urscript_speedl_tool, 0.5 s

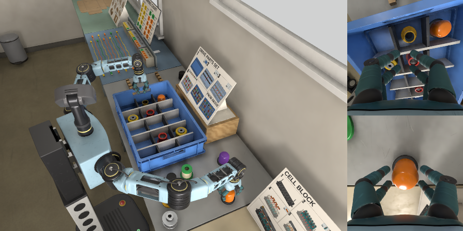R 261 1185 667, 0 100 0, 92 0 38, 59, tips 18 -38 131, 19 38 131, -19 38 131, -19 -38 131. L -223 1051 1326, 0 100 0, 99 0 16, 19, tips 19 17 131, 19 -18 131, -19 -17 131, -19 18 131. Base. Camera 1241, -1 69 72, 100 1 0

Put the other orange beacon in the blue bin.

speedl(in_tool([0.000, 0.000, 0.002, 0.00, 0.00, 0.00]), a=5) # right
rq_move(199) # right
set_thumb([0.000, 0.042, -0.016]) # right
set_index([0.000, -0.065, -0.028]) # right
set_middle([0.000, -0.063, -0.028]) # right
set_ring([0.000, 0.063, -0.026]) # right
speedl(in_tool([0.000, 0.000, 0.000, 0.00, 0.00, 0.00]), a=5) # left
rq_move(212) # left
set_thumb([0.000, 0.000, 0.000]) # left
set_index([0.000, 0.000, 0.000]) # left
set_middle([0.000, 0.000, 0.000]) # left
set_ring([0.000, 0.000, 0.000]) # left
set_base([0.000, 0.000, 0.000])
